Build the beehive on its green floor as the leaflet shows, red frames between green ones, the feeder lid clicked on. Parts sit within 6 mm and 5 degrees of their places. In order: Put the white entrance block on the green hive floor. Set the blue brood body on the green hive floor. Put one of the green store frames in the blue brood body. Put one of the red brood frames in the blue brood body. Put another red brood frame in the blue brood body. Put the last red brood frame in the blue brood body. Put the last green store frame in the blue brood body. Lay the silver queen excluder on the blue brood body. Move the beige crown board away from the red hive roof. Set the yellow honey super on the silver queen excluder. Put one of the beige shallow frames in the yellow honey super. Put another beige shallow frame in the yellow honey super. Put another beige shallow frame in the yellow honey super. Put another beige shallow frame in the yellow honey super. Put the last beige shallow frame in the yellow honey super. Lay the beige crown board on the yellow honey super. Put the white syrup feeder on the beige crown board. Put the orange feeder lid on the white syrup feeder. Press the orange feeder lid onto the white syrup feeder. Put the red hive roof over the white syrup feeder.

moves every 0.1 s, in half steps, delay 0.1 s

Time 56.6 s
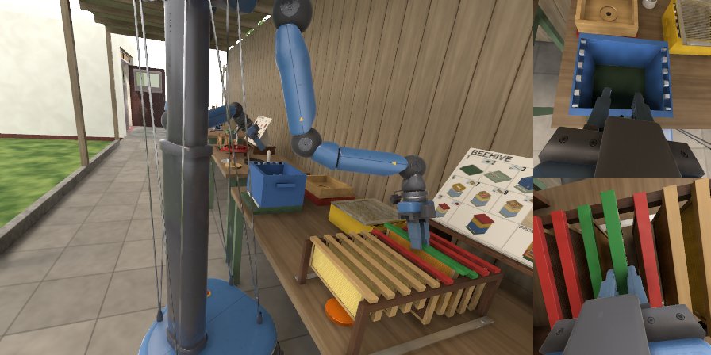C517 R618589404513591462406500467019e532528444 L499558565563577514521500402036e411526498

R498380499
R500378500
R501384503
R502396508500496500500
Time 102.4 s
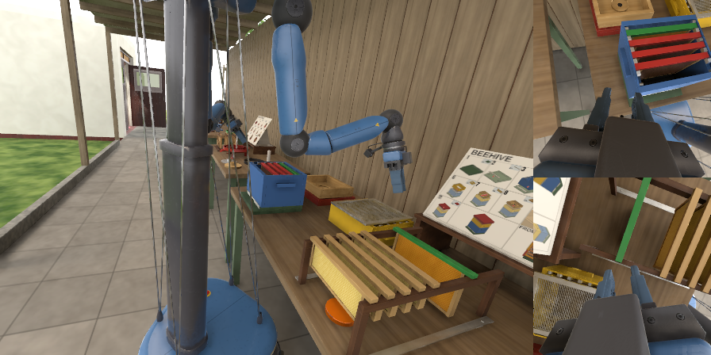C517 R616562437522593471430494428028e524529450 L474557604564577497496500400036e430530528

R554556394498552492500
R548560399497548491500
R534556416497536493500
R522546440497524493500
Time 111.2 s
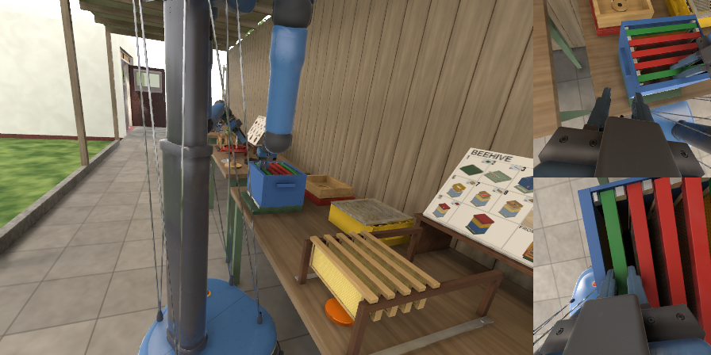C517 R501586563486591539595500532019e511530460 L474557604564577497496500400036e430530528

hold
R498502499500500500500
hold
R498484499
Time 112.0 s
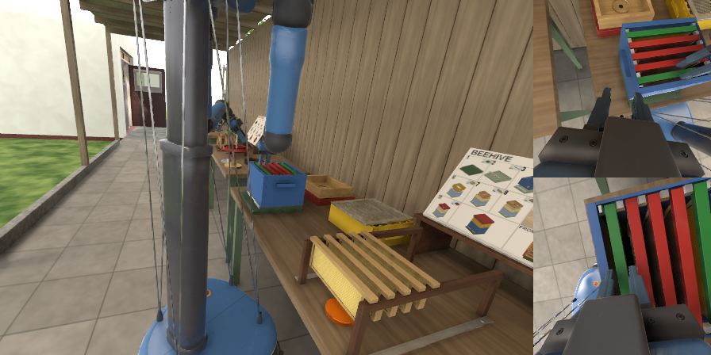C517 R502576563488591539595500530023e511530460 L476555604564577499498500400036e430530528

R541440504505528503500 L586452496498464499500
R563446504506532502500 L608458499498456499500
R585460503508532498500 L616470508498452496500
R603480503508530496500 L612484517499456494500
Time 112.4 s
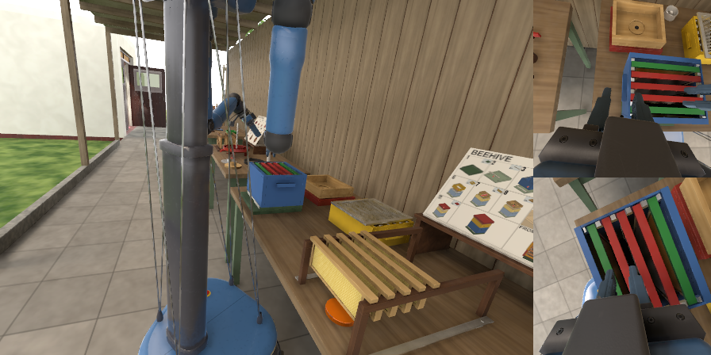C517 R513564564495589545600501509023e511530460 L495546604562577516526499404036e431530526

R613498503506524495500 L602498525499460494500
R602508500505516493500 L579512526501468496500
R576512499503508495500 L550526523502480497500
R544510499501504496500 L524526514501490498500
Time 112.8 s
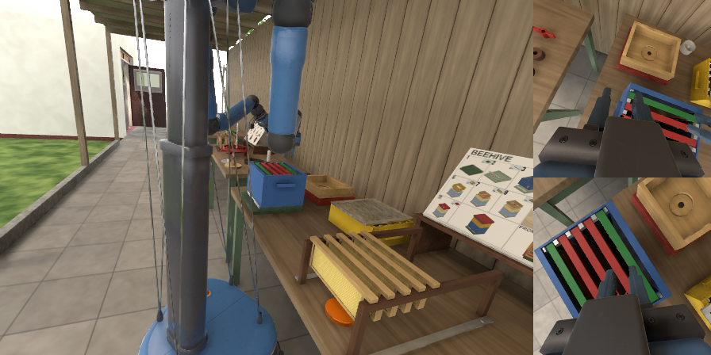C517 R537564564506587549600497493023e514530459 L516548609558575533552497415036e437529529

L508512506
R500500500501500498500
hold
hold
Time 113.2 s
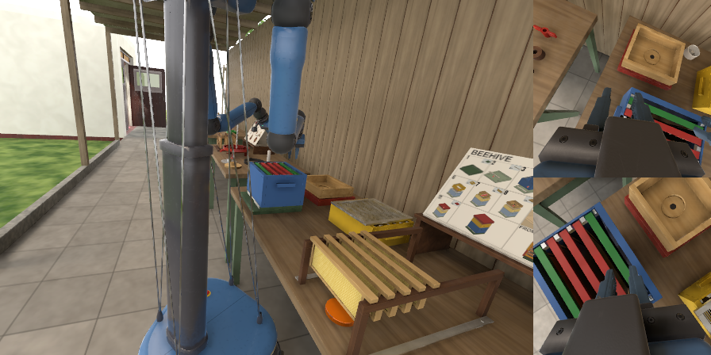C517 R539565564508587549600496492023e514530459 L517549610557575534553497416036e437529530

B500499497
B502498487
B503495472
B505493458
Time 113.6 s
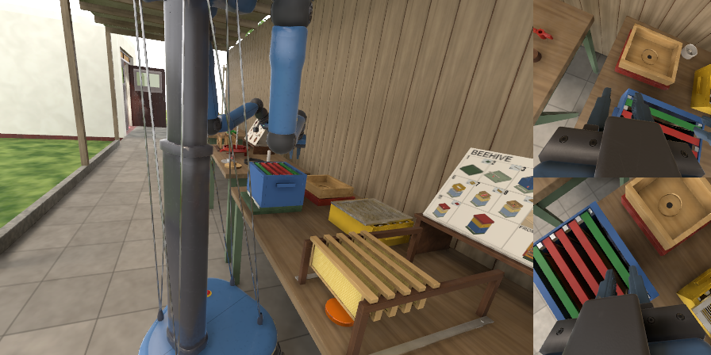C517 R542565562509587549599495489023e514530458 L522549608558575532551497414036e439529530

L504500498500500500500 B506490447
B507489438
B507488432
B507487429
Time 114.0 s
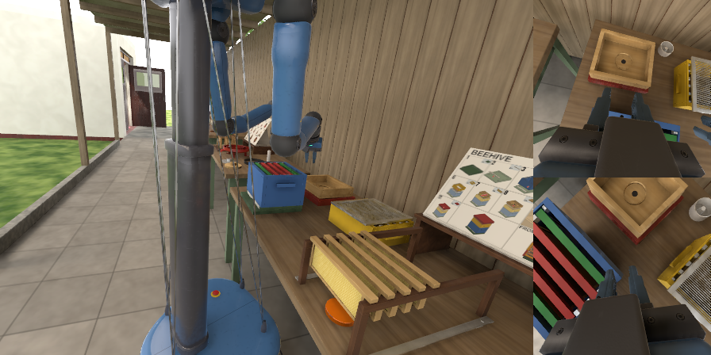C517 R565565542519587546595496470023e517530445 L555549591564575520533497406036e458529531

B507487430
B507488433
B506490439
B505491448
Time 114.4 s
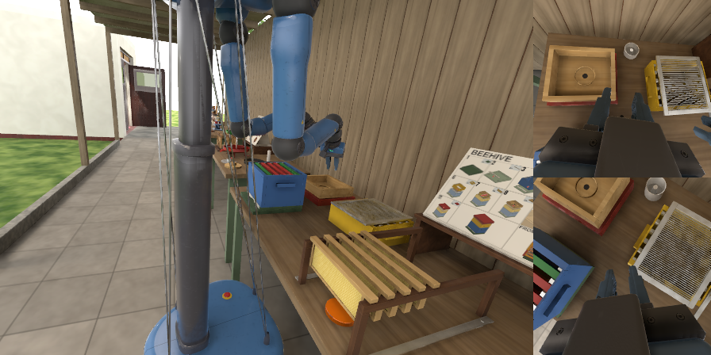C517 R582565519527587542588496453023e517530435 L581549570566575508515497401036e473529529

B504493460
B503495474
B501498488
hold
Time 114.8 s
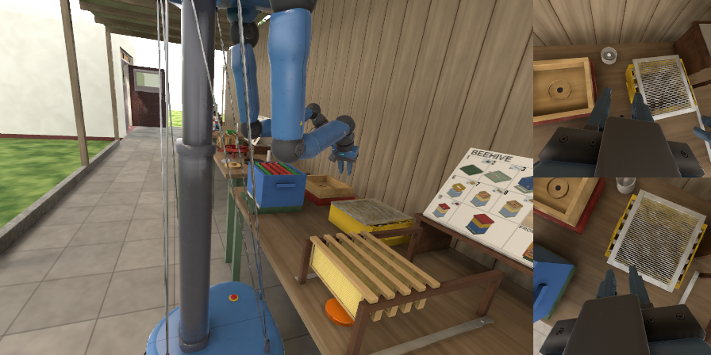C517 R590565504531587539582496444023e516530427 L595549555566575501504497400036e484529526

L498498504
hold
hold
hold
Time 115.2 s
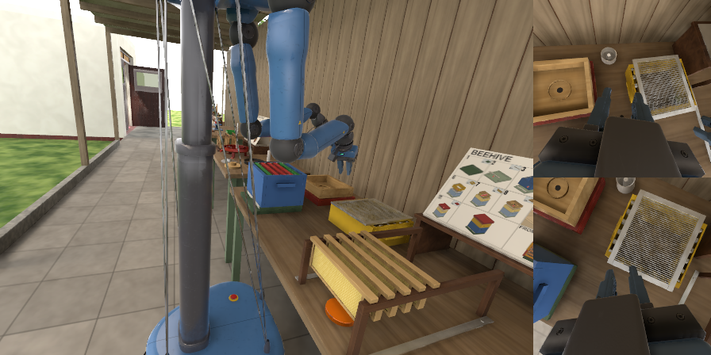C517 R590565505531587539582495444023e516530427 L594549556567575500504497400036e485529526

hold
R500508500e500508500 L500508500e500508500
R498522500e500522500 L498522500e500522500
R498532500e500536500 L498532500e500536500
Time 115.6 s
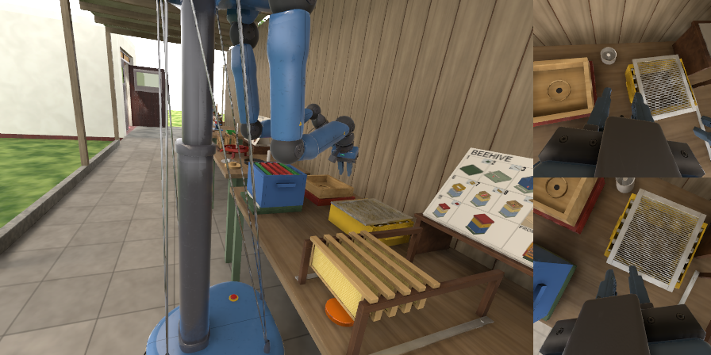C517 R590568505531587539582496444023e516532426 L594552555567575500504497400036e485531526

R500532500e500536500 L500532500e500536500
R502524500e500526500 L502524500e502526500
hold
hold
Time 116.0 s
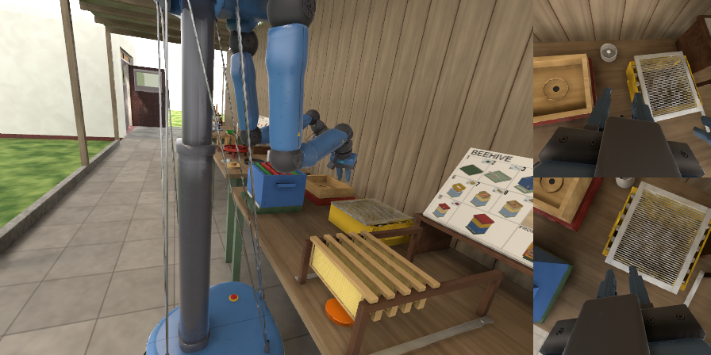C517 R590573505531587539582496444023e516538427 L594557555567575500504497400036e485537526

R498498500 L498498500
hold
hold
R532510483502510500476 L512516499500492502464
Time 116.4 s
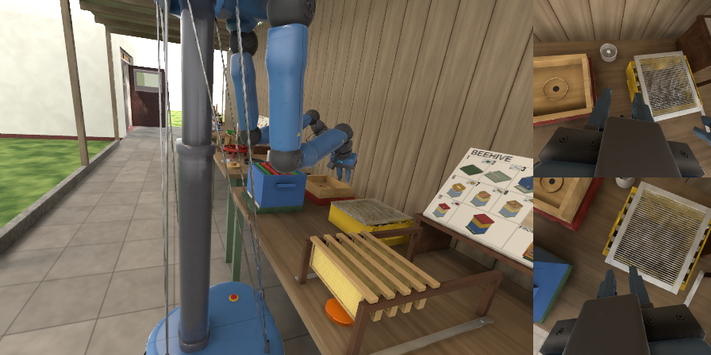C517 R590573505531587539582496444023e516537427 L594557555567575500504497400036e485537526

R565522461504522500500 L526534498500484506500
R593530447504530498500 L539548489499480508500
R605534438504536498500 L546558482501478508500
R612536433506538497500 L546562472501478508500
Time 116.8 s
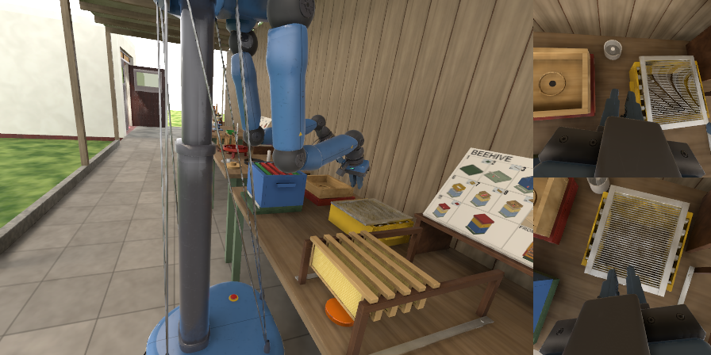C517 R605578496538585535571497430010e519537427 L601565554563578508516497401006e488536526

R612536431506538497500 L545564462499480508500
R610534433504538496500 L544566453500480506500
R604532436504536496500 L542568449501482506500
R583526449502528496500 L534562453502488504500
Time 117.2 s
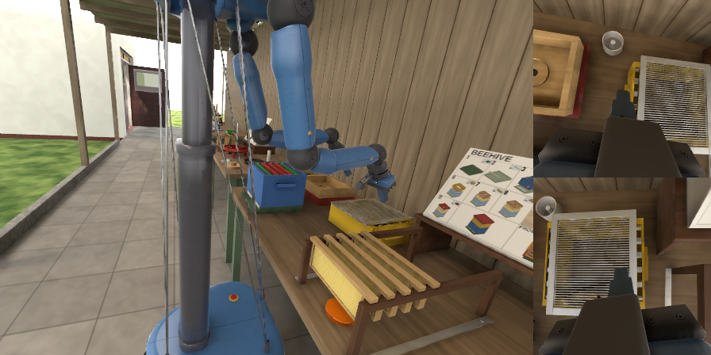C517 R630586481549583527548500413000e528535430 L611580545556581518532499405000e497534524

R559518463500520496500 L525548464502492502500
R530508482500512496500 L512526481
R506502495
R498498502500500500500 L496498500
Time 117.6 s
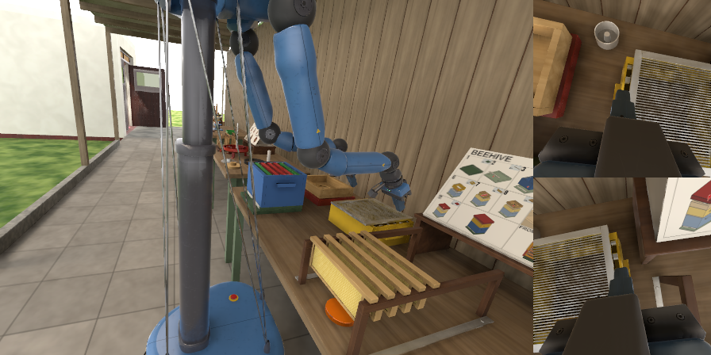C517 R641589475553582521537500407000e536533431 L616589539554582522537501407000e505532522

hold
R500498500
R500504498 L502504500
R500524498 L502524500
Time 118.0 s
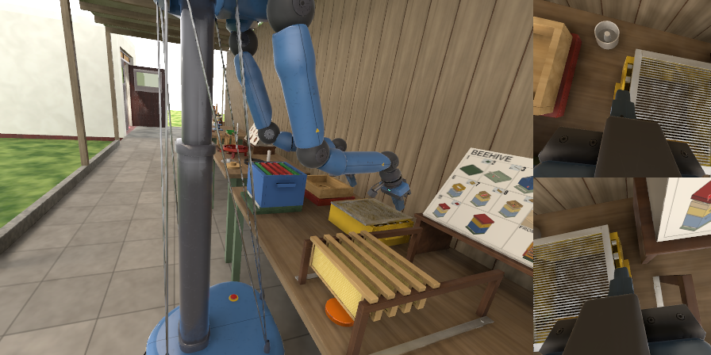C517 R641590475553582521537500407000e536533431 L615589539554582521537500407000e504532522

R500544500 L500546502
R500554500 L500556502498500500500
R500556500 L500554502
R500546500 L498546500
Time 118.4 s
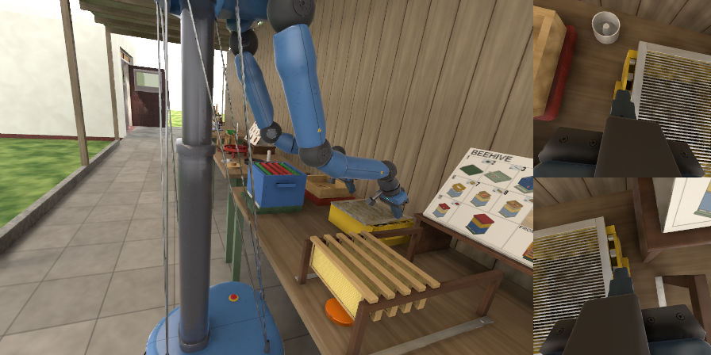C517 R641601475553582521537500407000e538532432 L616600539554582521537500407000e507531522

R500532500 L498534500
R498516500 L500516498
hold
R498500500 L498500500
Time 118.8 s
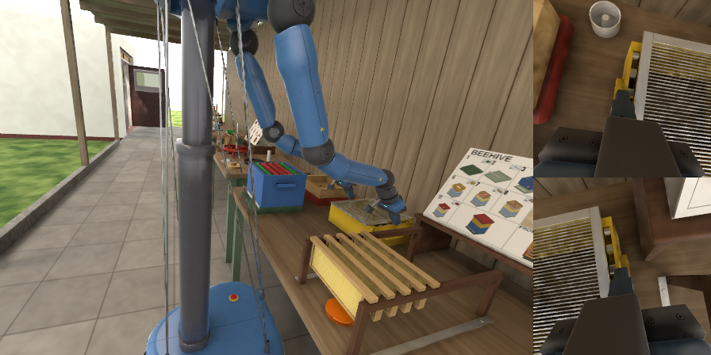C517 R641605475553582521537500407000e540531432 L616605539554582521537500407000e509530522

hold
hold
hold
R497498508 L503498492
R495500516 L505498484
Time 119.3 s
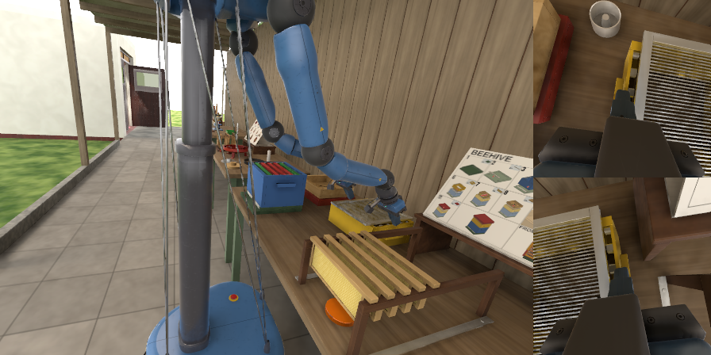C517 R641605475553582521537500407000e540531433 L615605539554582521537500407000e509530522

R493500517 L505500484
R493498517 L505500486
R493498515 L505498490500500500500
R495496514 L504496494
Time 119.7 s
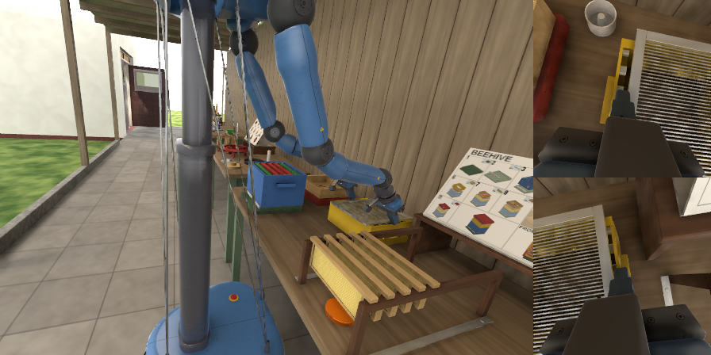C517 R640605477553582520537499407000e540531433 L617605535554582521537500407000e510530521

R495476510 L502476496
R497450510 L500450496
R495428518502494500500 L490426499498496500500
R490414527502488500500 L473412506498488498500
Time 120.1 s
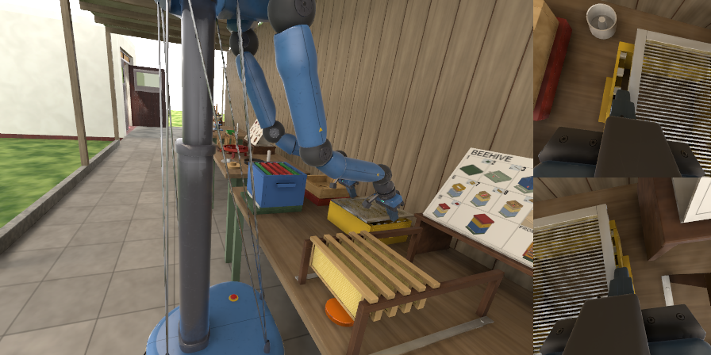C517 R639599479553582520537499407000e537532433 L616598536553582522538501407000e506531521

R482418545504480500500 L451416514498480498500
R475432560504472500500 L430430520498474498500
R468444574502466500500 L418444525498470498500
R463454579502464500500 L411454527498468498500
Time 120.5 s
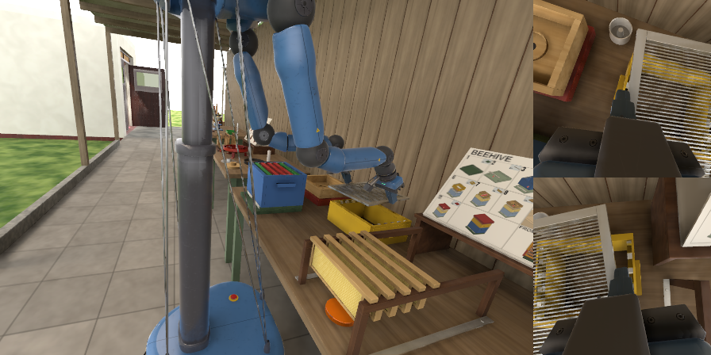C517 R636583488549582529552499415000e536532434 L603582540548582531553501415000e493535521

R459462583504464500500 L410462525498466498500
R453466584504464502500 L408466522498464498500
R447472586502462502500 L406470520498464498500
R443476588502462502500 L404474520500466498500
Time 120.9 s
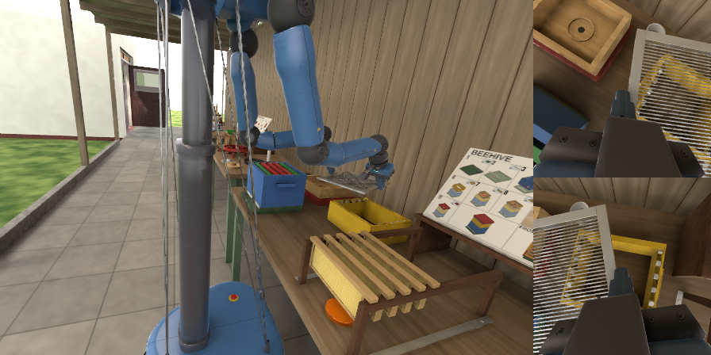C517 R629576502542582539570499428000e536532437 L585576546540582541571501429000e482537521

R437480587504462502500 L404478518500466498500
R432484589504462502500 L404482516498464498500
R430486589502464502500 L406486514498466498500
R424488588502464502500 L408488514498466498500
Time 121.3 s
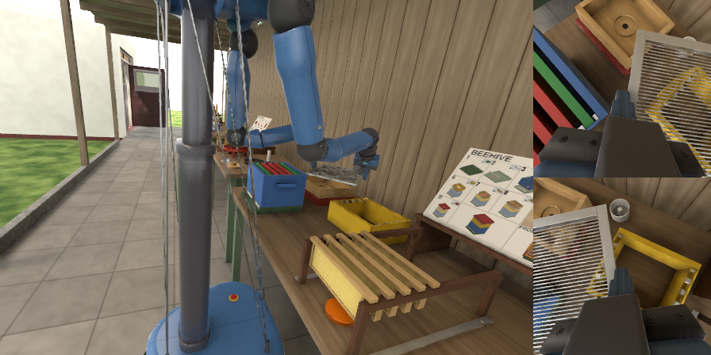C517 R615571523528582550588498453000e537530443 L560571551525582551589501454000e465538520

R421492586502464502500 L409488512500466496500
R419494584502464504500 L411490511500468496500
R415496579502466504500 L415494509500468498500
R415498577502468502500 L417496509500470498500
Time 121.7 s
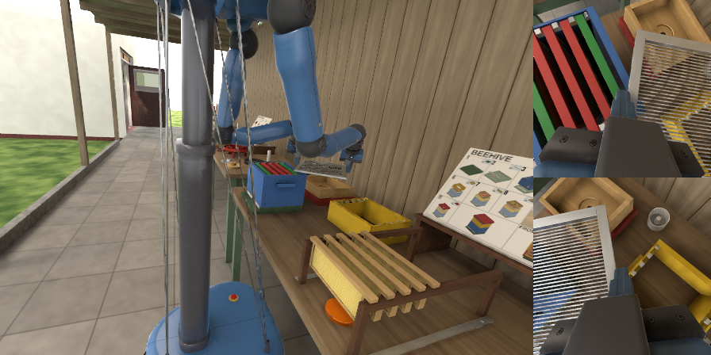C517 R600570540514582555597498477000e537528450 L539570555512582556597501477000e452536520

R414500575502468502500 L421496510500472496500
R412500573502470504500 L421498509500472496500
R408502571502470504500 L421500508500472498500
R406504566500470504500 L423502506500472498500
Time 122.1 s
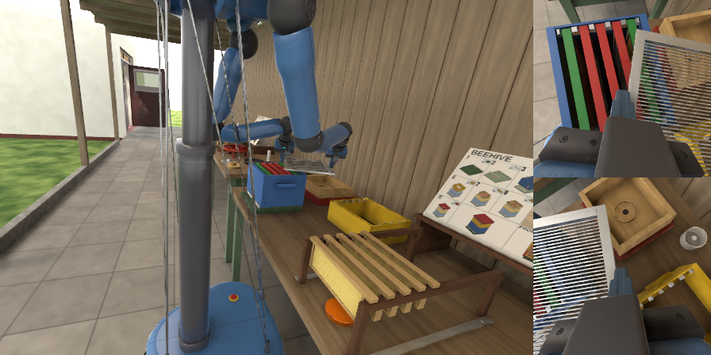C517 R582570556502582557600498499000e535525458 L520570557499582558600501500000e440532519

R405506562500472504500 L425504506500474496500
R405506560500472502500 L427504508500474496500
R403508556500474502500 L427506508500476498500
R403510552500476504500 L429508506500478498500
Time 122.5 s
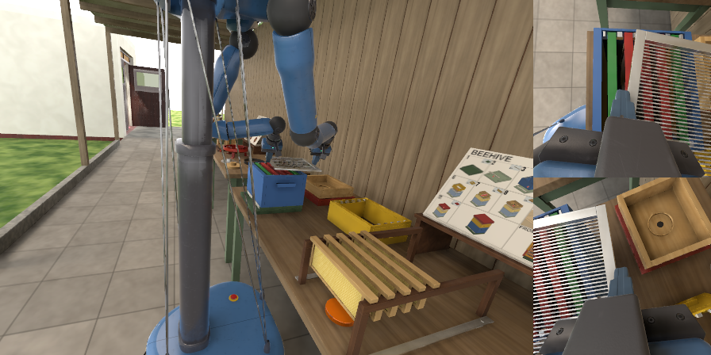C517 R564572570491582556598498519000e532521467 L503571558487582556598501520000e430527515

R414510543500480504500 L441506505500482496500
R433508531500484502500 L455504504500486496500
R459504515 L478502502
R482500502500496504500 L498500500502498498500
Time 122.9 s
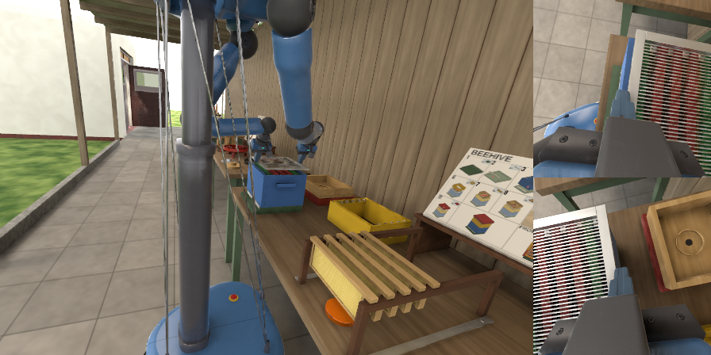C517 R549574578484582554595498531000e530518472 L490573559481582554595501532000e424524510

hold
hold
hold
L506496502
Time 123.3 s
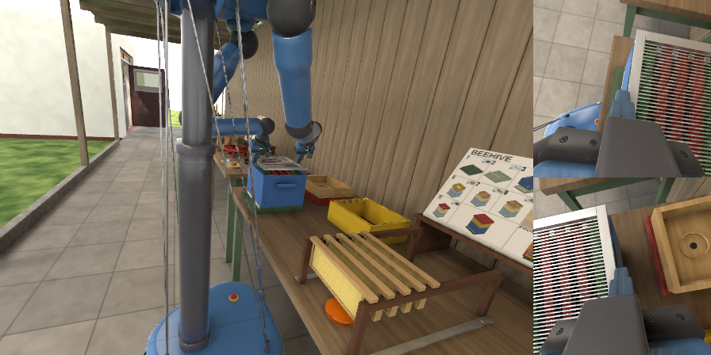C517 R548574579483582554595499532000e529517473 L489574559480582554594502533000e423523510

R490504497 L506500502
R490516499500500502500 L504514504502502496500
R490526499 L504522504
R492522499 L506520504
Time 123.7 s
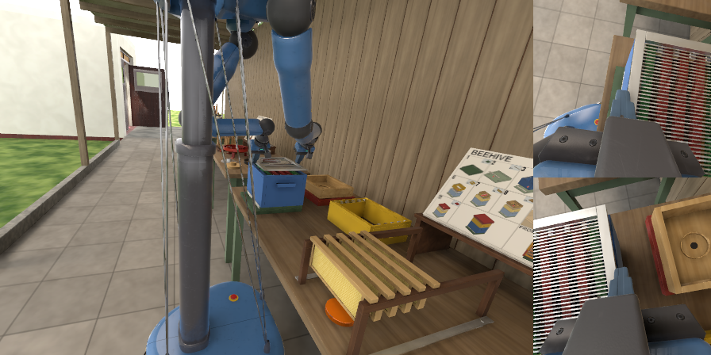C517 R548576579483582555595498532000e529517473 L489576559480581555595501533000e423523509

R492516497 L508514503
R492512497 L508510501
R492510495 L508506501
hold
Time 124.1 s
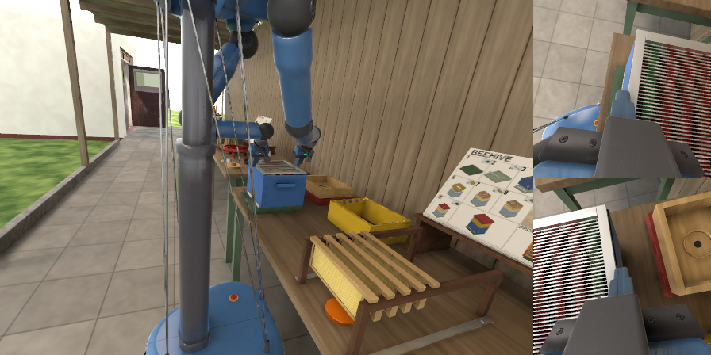C517 R548580579483582555595498532000e529517474 L489579559480581555595502532000e423523509

R492504495500500504500
R492502497
hold
R496500498 L504496500
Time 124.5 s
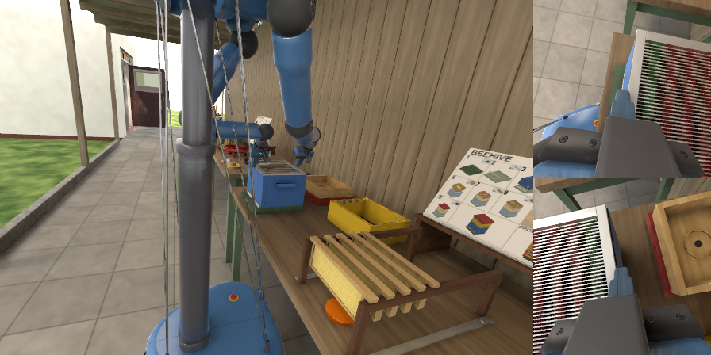C517 R548580579483582555595499531000e529517474 L489580559480581555595501532000e423523509

R508494503 L492490497
R516482505 L484478495
R514464503 L486464495
R504458500 L494460498
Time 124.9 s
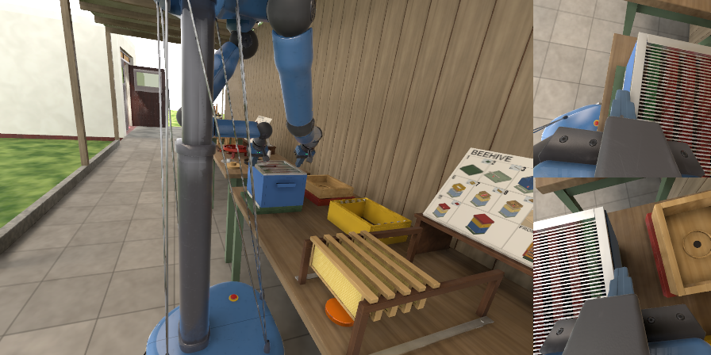C517 R550577580482582555595500532000e531515475 L487576559481581555595500532000e420521509

R500474500 L498474498
L500492500
hold
R500500500
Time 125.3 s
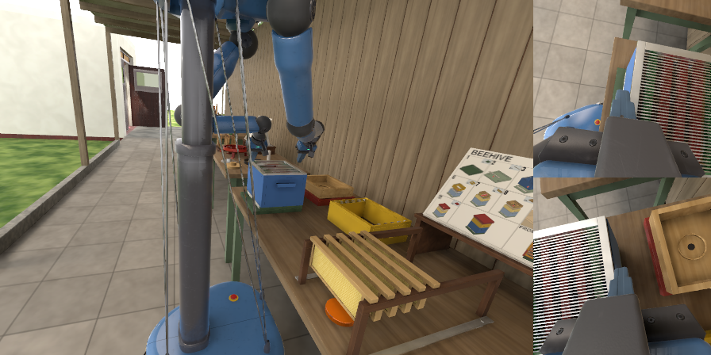C517 R550573580482582555595500532000e531516474 L486572559481581555595500532000e420521508

R506490497500500500540 L508494501500502500540
R521464488498504500540 L526476502502506502540
R542444477498512498540 L554460506502514504540
R571440462496520498540 L589460511504522504538
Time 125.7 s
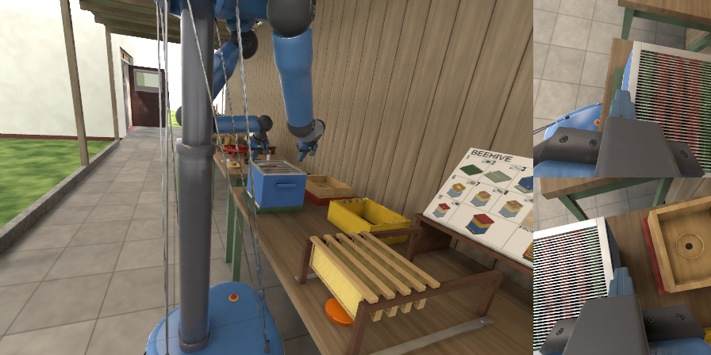C517 R552569579482582554595500531000e531516473 L489570559482581556595500530006e421522510

R592448449492524499531 L617466514506530504500
R603456444492528501500 L631474513504534504500
R603466440492532501500 L634480511504534504500
R599474438492534499500 L632484509504536504500
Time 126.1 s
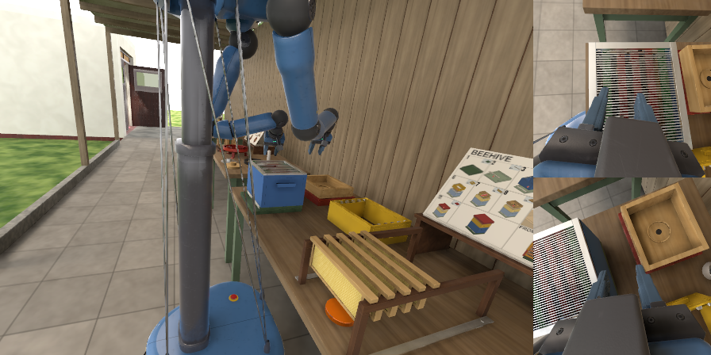C517 R573557567494585553600501510044e537519467 L517562562494579561600504506044e446534518

R596478436492534499500 L632486507502538502500
R594482434492536501500 L632488505500538500500
R592486431492538501500 L632490503500540500500
R592492429490538501500 L632492501500540500500
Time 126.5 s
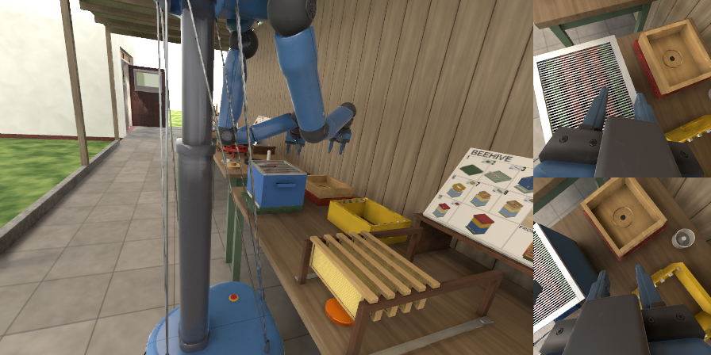C517 R595552552507588547598501483044e543519463 L546559563510578562597506478044e467538520

R592494429490538501500 L635494499498540500500
R590496427492540503500 L635496497496542502500
R588500425492542503500 L633498493496542502500
R585502423492544503500 L633498491496544500500
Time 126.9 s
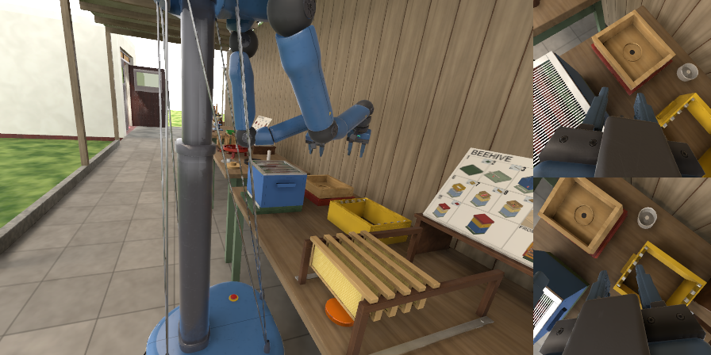C517 R613551538517591539590501457044e548518460 L572558563525579556587507452044e483537522

R581504422492546505500 L633498489494544501500
R579510420492546505500 L630500487494544503500
R579512418494546505500 L630502485492546503500
R577514416493548507500 L630502483490548503500
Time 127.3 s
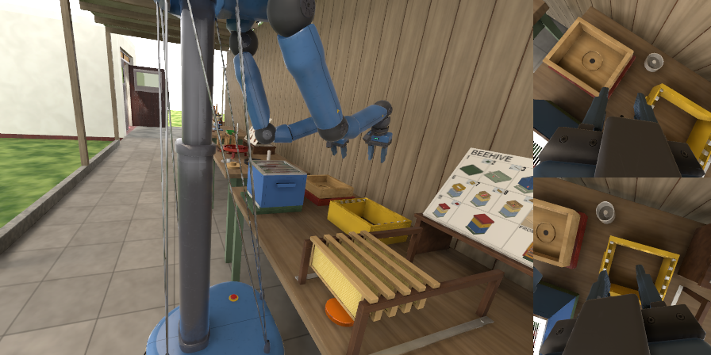C517 R631552521525594525570501429044e556515457 L602557561539581543567507426044e503532525

R573516416493550507500 L628502481490546505500
R567520415493550507500 L622504476491546507500
R559522421495548508500 L610504475491544507500
R543518437498538506500 L584504479491534507500
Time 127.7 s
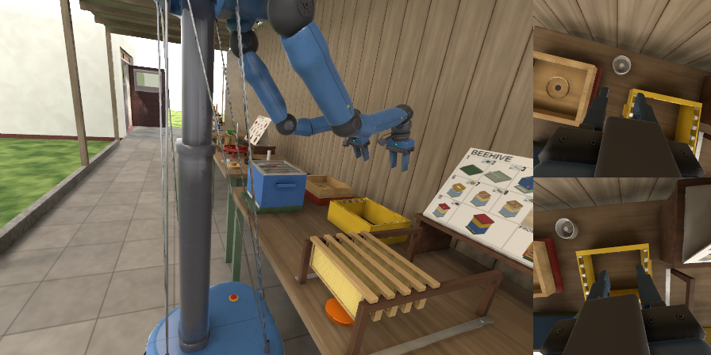C517 R648556502526596511539500408044e565509454 L631558557546586522537504407044e526520530

R528512456498526504500 L555504487492522505500
R512504479498514502500 L525502494496512502500
hold
hold
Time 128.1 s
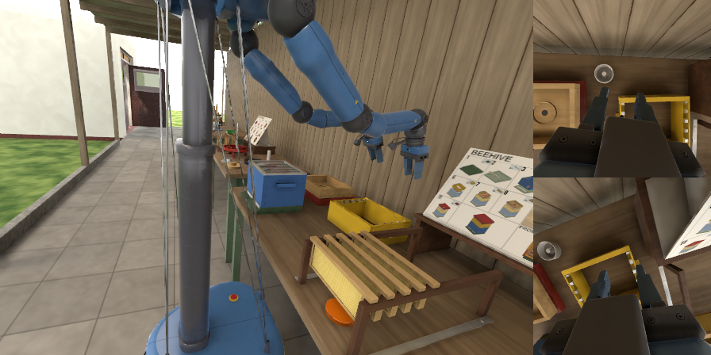C517 R655560492524597504518500402044e570505452 L645558553546588509518501402044e539507533

hold
hold
R500500498
B500503501
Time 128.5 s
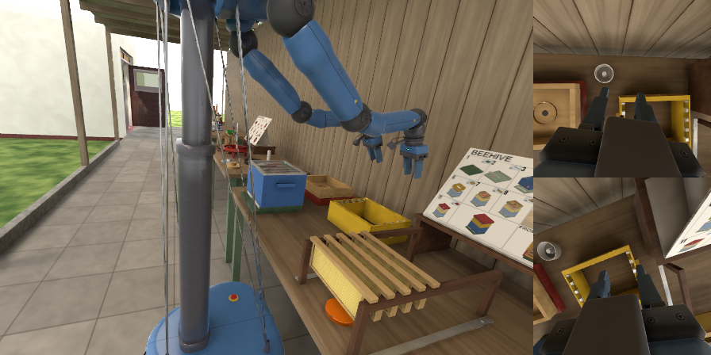C517 R654559492524597504518500402044e570505452 L644558554546588509518501402044e539507533

B499510504
B498520507
B497530510
B496539513
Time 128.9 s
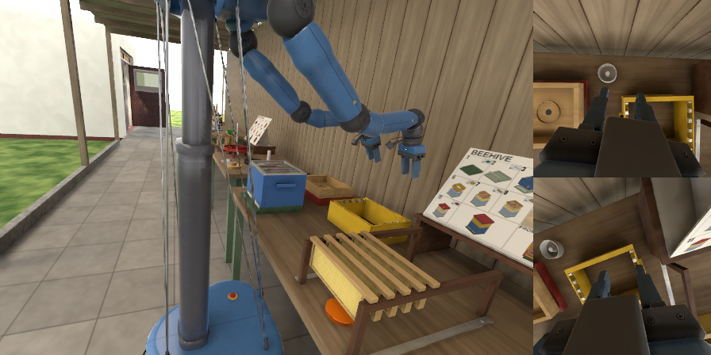C517 R653560496524597505519500402044e568506457 L642558558546588510519501402044e536507538

B495546515
L497500506498500500500 B494551517
B494553518
B494556519
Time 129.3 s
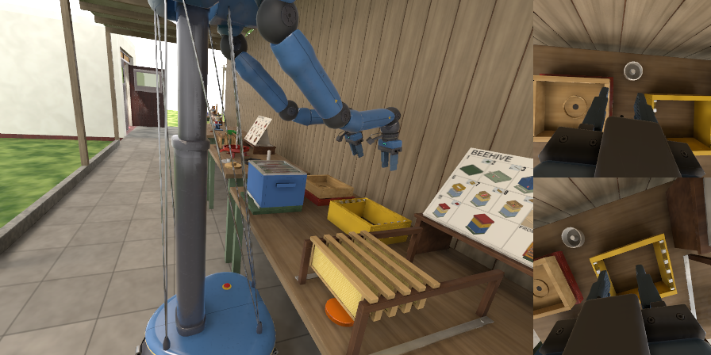C517 R642559524524597505524500403044e559506479 L628559585545588511524500403044e524507558

B494556519
B494554519
B494551518
B495547516
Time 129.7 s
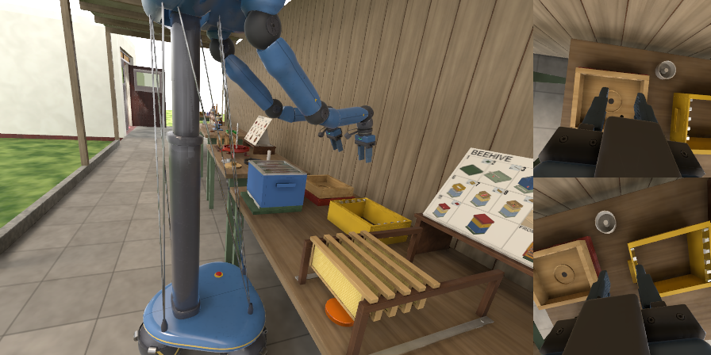C517 R627559556523597507529500404044e547506506 L609559616545588514529500404044e507507584

B495541514
B496533511
R501500494502500500500 L501498494 B498523508
B499514505
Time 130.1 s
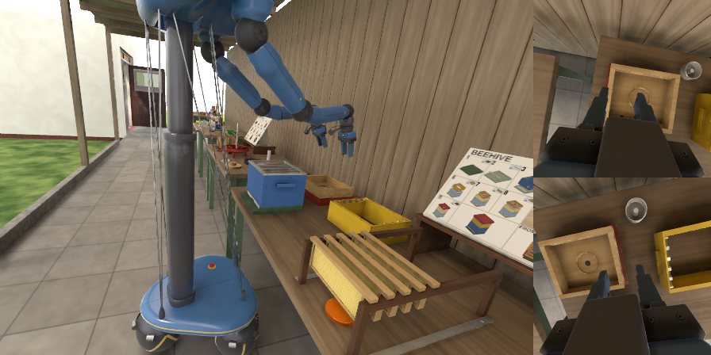C517 R612559582523597508534499406044e535506529 L592559641544588515534500406044e491507604

hold
hold
hold
hold
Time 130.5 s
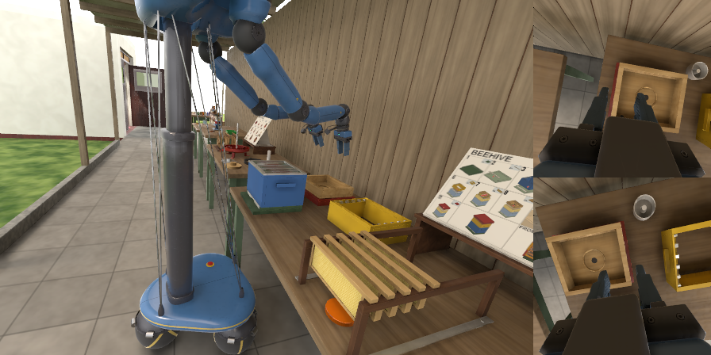C517 R611559584523597508534500406044e534506530 L591559643544588516534500406044e490507605

hold
hold
B500500500
R500508500e500508500 L500506500e500508500
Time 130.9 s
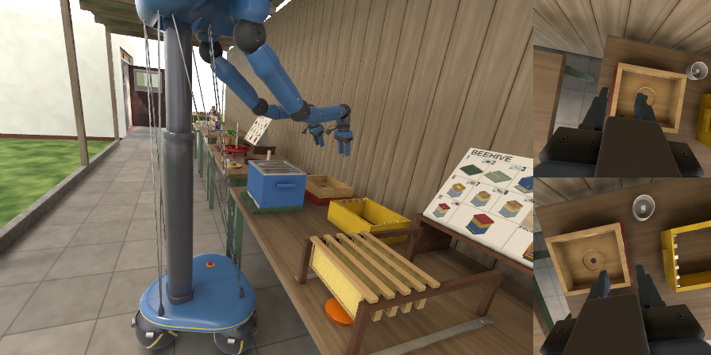C517 R611559584523597508534500406044e535506530 L591559643544588516534500406044e490507605

R501520496e500520500 L501520496e500520500
R501532496e500532500 L501532496e500532500
R502542500e500538500 L500542500e500538500
R500552502e500540500 L500552502e500540500
